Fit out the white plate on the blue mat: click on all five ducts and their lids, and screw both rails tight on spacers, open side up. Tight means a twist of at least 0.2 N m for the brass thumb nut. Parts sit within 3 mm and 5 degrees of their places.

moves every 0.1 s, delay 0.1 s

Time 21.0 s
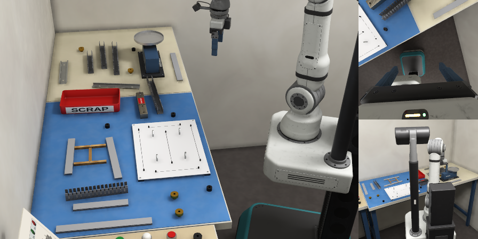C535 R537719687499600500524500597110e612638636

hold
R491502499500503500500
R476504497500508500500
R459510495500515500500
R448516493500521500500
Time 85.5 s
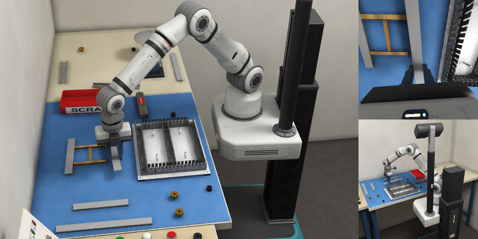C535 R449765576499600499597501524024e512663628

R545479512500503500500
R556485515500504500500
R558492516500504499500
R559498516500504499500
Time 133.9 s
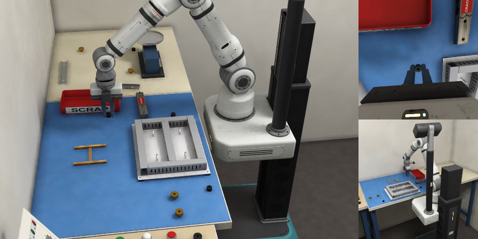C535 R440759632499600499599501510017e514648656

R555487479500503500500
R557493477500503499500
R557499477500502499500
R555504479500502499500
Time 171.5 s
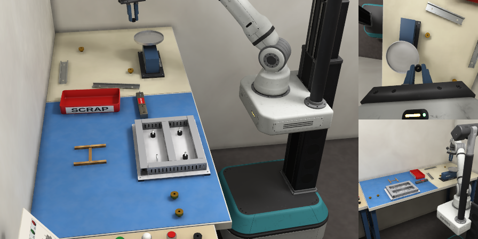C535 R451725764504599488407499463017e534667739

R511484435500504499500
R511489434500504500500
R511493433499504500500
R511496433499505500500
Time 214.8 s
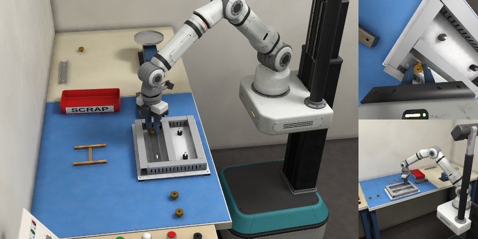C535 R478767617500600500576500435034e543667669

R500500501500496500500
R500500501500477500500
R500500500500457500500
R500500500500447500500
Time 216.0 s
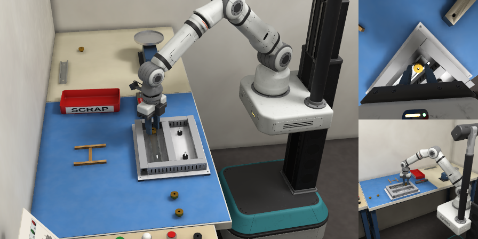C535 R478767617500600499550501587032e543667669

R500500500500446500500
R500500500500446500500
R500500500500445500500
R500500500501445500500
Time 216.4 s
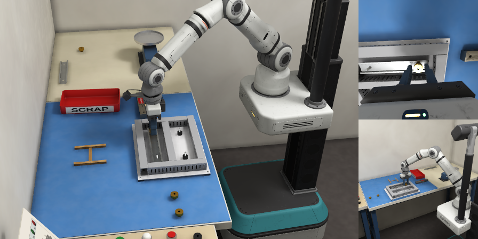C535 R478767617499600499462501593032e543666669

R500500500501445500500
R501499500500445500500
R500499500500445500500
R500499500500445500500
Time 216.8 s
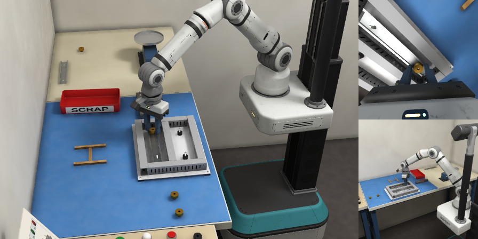C535 R478767617499600499411500545032e543667669

R500500500500445500500
R500500501500445500500
R500500501500445500500
R500500500501445500500
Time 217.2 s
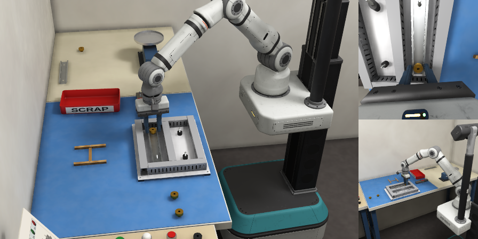C535 R478767617499600499406499466032e543666669

R500500500501445500500
R501499500500445500500
R501499500500447500500
R500500500500456500500
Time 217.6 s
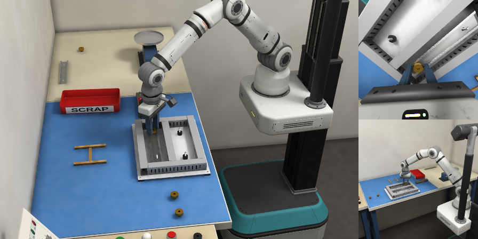C535 R478767617500600499470499405032e543666669

R500500500500468500500
R500500500500483500500
hold
hold
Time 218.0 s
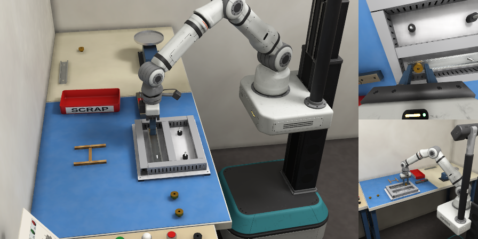C535 R478767617499600499508499400032e543666669

R500500500500500500468
hold
hold
hold
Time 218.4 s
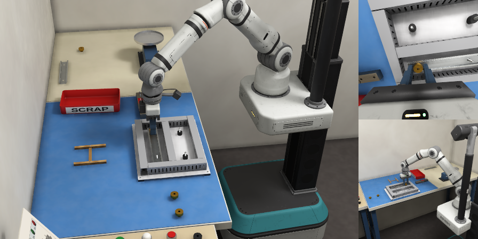C535 R478767617499600500509500400025e543667669

hold
hold
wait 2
R500500500500523500500
R500500500500545500500
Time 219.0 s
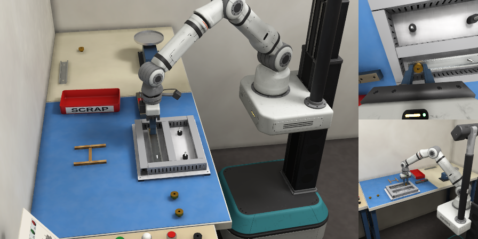C535 R478767617499600500505500400024e543667669

R500500500500554500500
R500500500500555500500
R500500500500555500500
R500500500500555500500
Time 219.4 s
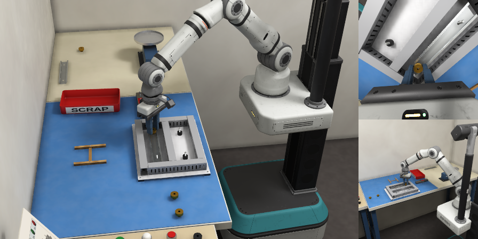C535 R478767617500600500432500426024e543667669

R500500500500555500500
R500500500500555501500
R500500500500555501500
R500500500500555501500
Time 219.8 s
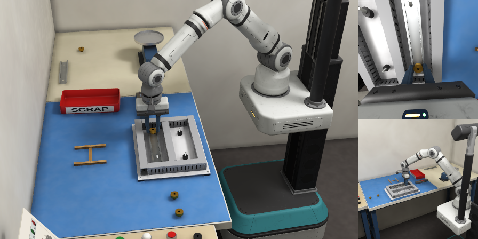C535 R478767617500600500400500509024e543667669

R500500500500555501500
R500499500500555501500
R500499500500555501500
R500500500500555501500
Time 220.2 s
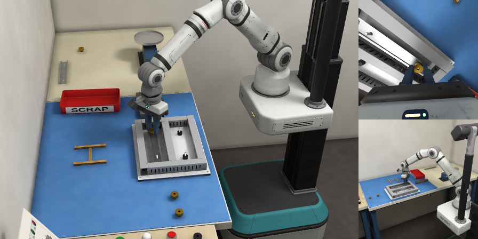C535 R478767617500600499430500572024e543667669

R500500500500555500500
R500500500500555500500
R500500500500555500500
R500499500500555500500
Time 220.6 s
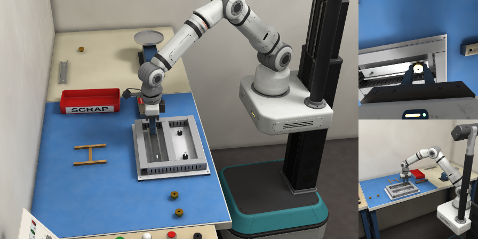C535 R478767617500600499514501599024e543667669

R500500500500555500500
R500500500500555500500
R500499500500555500500
R500499500500555500500
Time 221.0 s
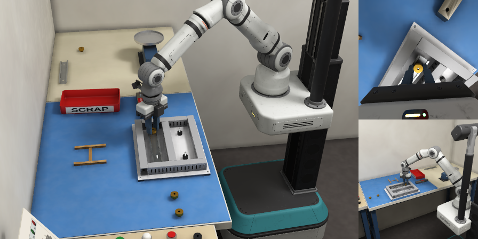C535 R478767617500600499576501565024e543667669

R500499500500555500500
R500499500500555500500
R500500500500555500500
R500500500500553500500
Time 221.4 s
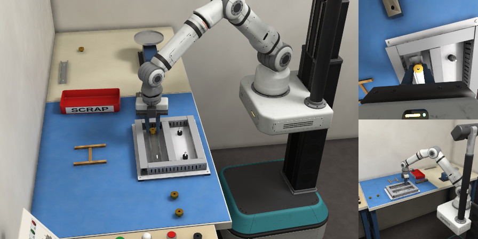C535 R478767617500600499599500490024e543667669

R500499500500544500500
R500499500500532500510
R500499500500517500508
R500499500500506500500
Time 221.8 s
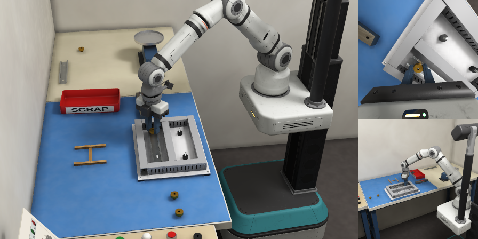C535 R478767617500600499578500437025e543667669

R500500500
R500500500500496500500
R500500500500477500500
R500500500500456500500
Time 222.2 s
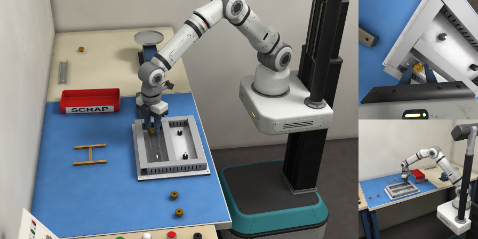C535 R478767617500600499580500440032e543667669

R501500500500446500500
R501500500500445500500
R500500500500444500500
R500500500500444500500
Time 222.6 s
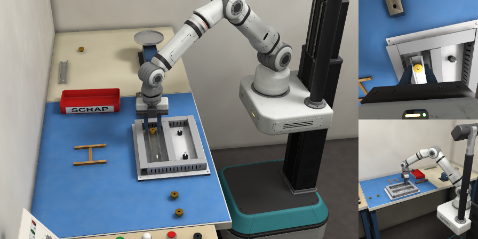C535 R478767617500600499599500514032e543667669

R500500500500444500500
R500499500500444500500
R500499500500445500500
R500500500500445500500
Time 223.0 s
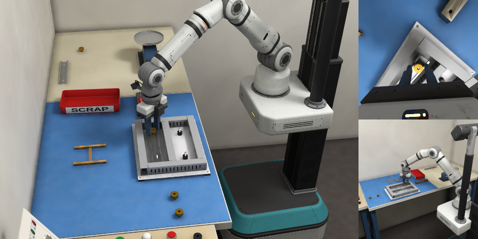C535 R478767617500600499548501588032e543667669

R500500500500444500500
R500500500500444500500
R500500500500444500500
R500499501501444500500
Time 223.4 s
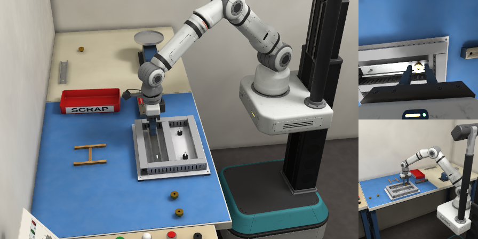C535 R478767617500600499478501597032e543667669

R500499501501444500500
R501500500500445500500
R501500500500445500500
R500500500500446500500
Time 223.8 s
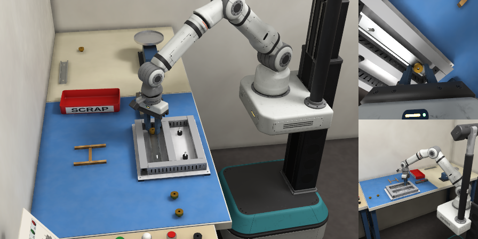C535 R478767617500600499413500550032e543667669

R500500500500455500500
R500500500500468500500
R500499500500483500500
R500499500500494500500
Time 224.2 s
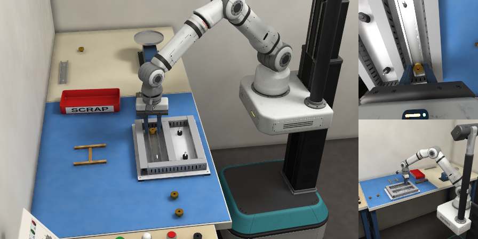C535 R478767617500600499400500492032e543667669

hold
R500500500500500500468
hold
hold
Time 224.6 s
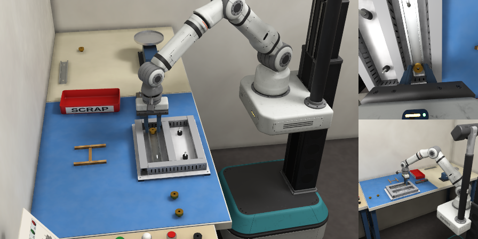C535 R478767617500600499400500491025e543667669

hold
hold
hold
R500500500500523500500
R500500500500546500500
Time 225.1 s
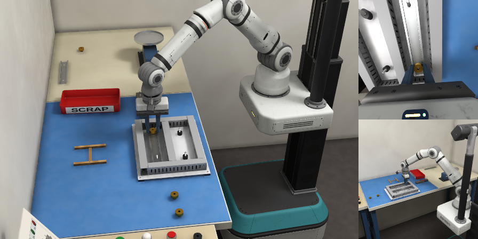C535 R478767617500600499400500495024e543667669

R500500500500555500500
R500500500500555500500
R500500500500556500500
R500500500500556500500
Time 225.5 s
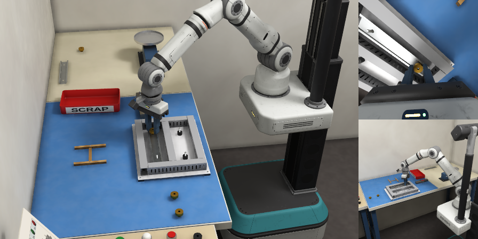C535 R478767617500600499427500568024e543667669

R500500500500556500500
R500500500500554500500
R500500500500544500500
R500500500500534500500
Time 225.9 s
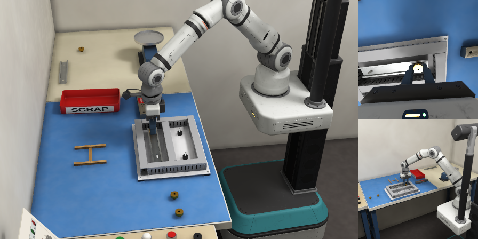C535 R478767617500600499498501600024e543667669

R500500500500529500500
R500500500500528500500
R500500500500527500500
R500500500500527500500
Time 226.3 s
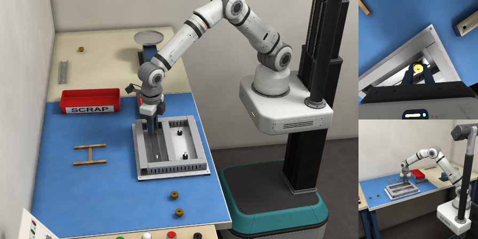C535 R478767617500600499545501589024e543667669

R500500500500528500500
R500500500500528500500
R500500500500528500500
R500500500500527500500
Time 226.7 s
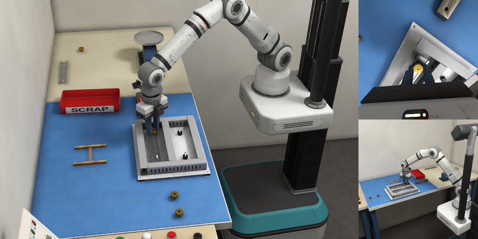C535 R478767617500600499577501564024e543667669

R500500500500521500500
R500500500500491500500
hold
hold
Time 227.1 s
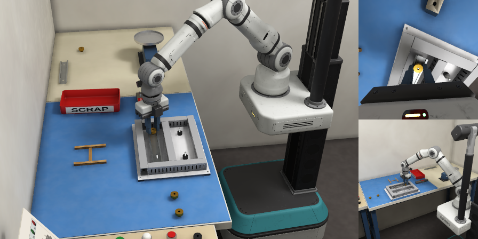C535 R478767617500600499579501562024e543667669

hold
hold
R500500500500508500500
R500500500500517500500
R500500500500521500500
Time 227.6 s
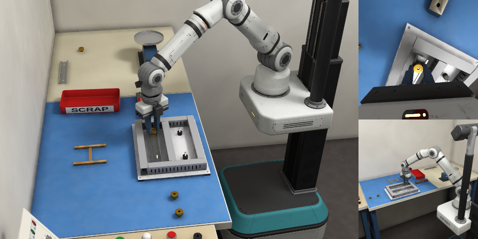C535 R478767617500600499580501560024e543667669

R500500500500520500500
R500500500500513500500
R500500500500506500500
hold
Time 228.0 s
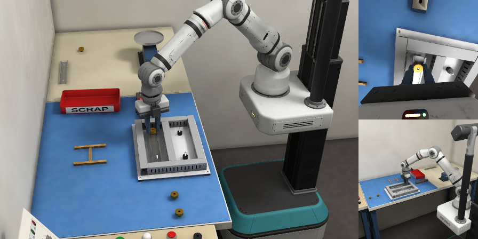C535 R478767617500600499592500539024e543667669

hold
R500500500500502500510
R500500500500502500508
hold
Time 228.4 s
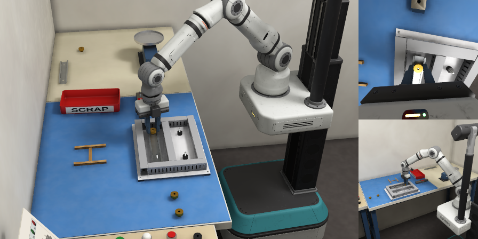C535 R478767617500600499593500537034e543667669

hold
R500499500500500500500
hold
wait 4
R500481500
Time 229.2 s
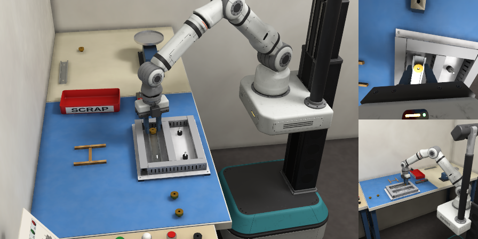C535 R478767617500600499593500537032e543667669

R500464500
R501471501
R500490500
hold
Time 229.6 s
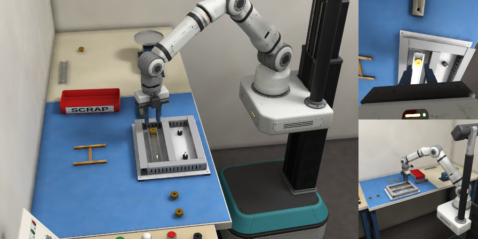C535 R478757617500600499593501537032e546664671

hold
B501500501
B506500510
B516500525
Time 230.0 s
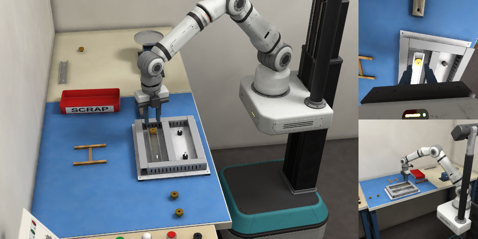C535 R478757617500600499593500537032e545664670

R500501499 B527501544
B535502560
R501500499 B537503568
B533504566
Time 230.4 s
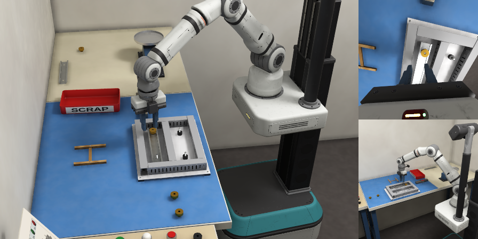C535 R476757606500600499590500543032e539664664

R501500499 B525506553
R500500499 B514507527
R499500502 B507510497
B511510478
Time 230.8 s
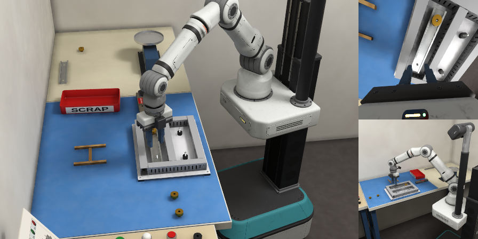C535 R481757586500600499583500556032e536664653

B521510461
R497502500 B531508441
R496501502 B537507422
B540505409
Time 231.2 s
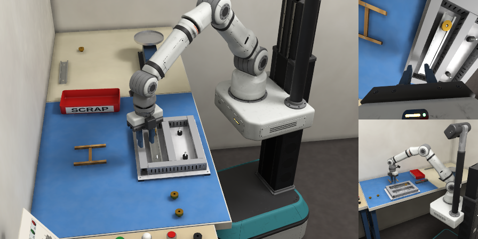C535 R471757586500600499584501554032e527664651

B540502404
R499500501500501500500 B536501408
B528499420
R501499500500500500500 B518497443
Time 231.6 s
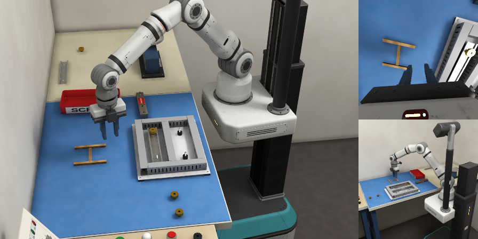C535 R435757601500600499593500538032e500664656

hold
R503499499
R503499498
hold
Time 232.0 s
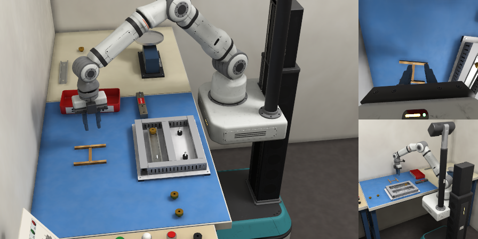C535 R426757608500600499595500532032e497664658

hold
hold
R501499500
hold
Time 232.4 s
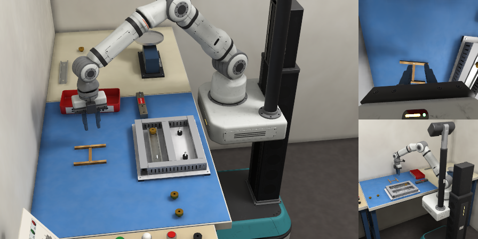C535 R426757608500600499595500531032e496664658

hold
R497488510 B500500500
R491477522500501500522
R485474540500502500500
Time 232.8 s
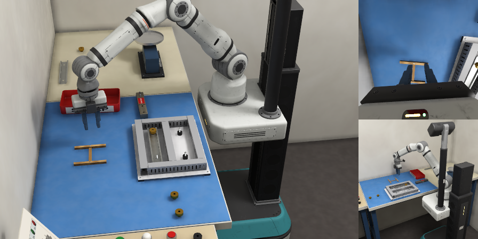C535 R425756609500600499595500531032e496663659

R480480552500502500500
R478487559500502500500
R477491561500502500500
R477494561501502500500
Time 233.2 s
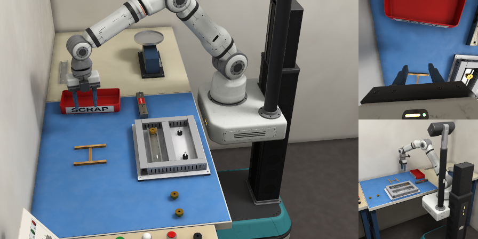C535 R416747633500600499596501528054e495658672

R476497561501503500500
R476499561500503500500
R477501562500503500500
R477502562
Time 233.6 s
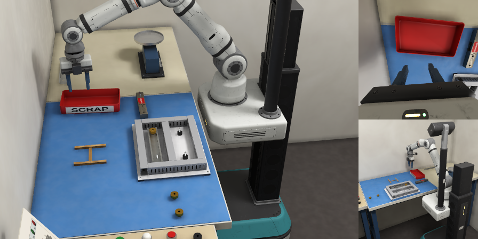C535 R407745656500600499597500525054e492659680

R477503561501502501500
R477505561501503500500
R477506561501503500500
R476509561500503500500
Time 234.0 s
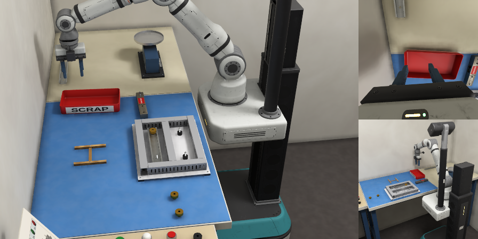C535 R396747682500600499598501521054e485663691

R477510560500503501500
R478512560500503501500
R478514559501502500500
R477519558501502500500
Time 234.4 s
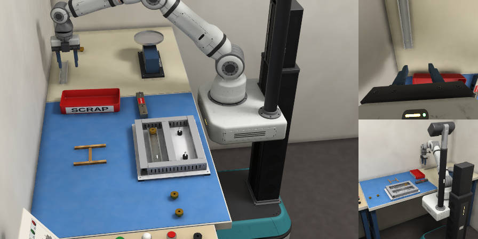C535 R385752712499600499599501517054e474675705

R479524553
R486530539500502501500
R492533523
R496527510
